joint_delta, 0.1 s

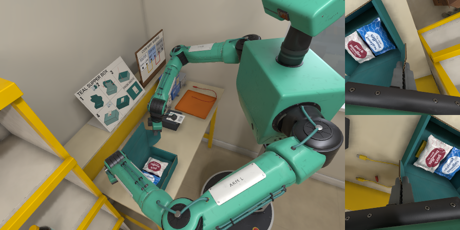R joints 67 39 -91 107 58 -78 66, 552 -156 1070, 18 -1 -98, -9 100 -2, 2. L joints 78 24 -99 73 84 -63 -14, 698 106 1072, 9 -14 -99, 90 44 2, 2. Torso joints 914. Base. Camera 446 530 1931, 0 -69 -73, -100 7 -6

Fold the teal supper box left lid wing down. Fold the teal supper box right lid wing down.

R488480506504469474612498 L500516493541473521625498 B500500500
